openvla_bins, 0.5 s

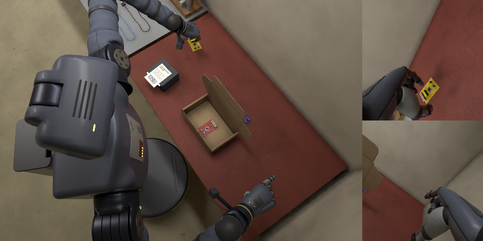R 273 233 830, 37 4 93, 71 -65 -26, 72, tips 15 -12 123, 15 105 124, 6 44 75, -10 40 66, -22 39 60. L 44 -402 1212, -11 10 99, -98 16 -13, 30, tips 15 -16 124, 15 -78 125, 6 -43 74, -10 -41 66, -21 -39 59. Base. Camera 1115, -4 -31 -95

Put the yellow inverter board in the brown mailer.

128 128 128 128 128 128 191 128 128 128 128 128 128 128 128 128 128 128 128 128 128 128 137 82 172 137 137 88 80 128 128 128 128 128 128 128 128 128 128 128 128 128 128 128 128 128 128
